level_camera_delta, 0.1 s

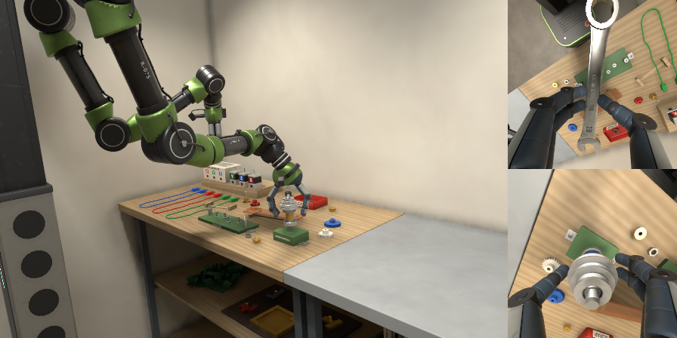R 79 404 1262, 0 100 1, -98 0 21, 65, tips 0 -42 145, 12 40 146, -12 40 147. L -143 220 1441, 0 100 -9, -9 9 99, 13, tips 0 15 144, 12 -15 146, -12 -15 146. Base. Camera 498, -2 20 98, 100 8 0

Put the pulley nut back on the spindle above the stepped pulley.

R499454500500499500501t500500500i500500500m500500500 L500499500500500500487t500467480i500528486m500531482 B500500500
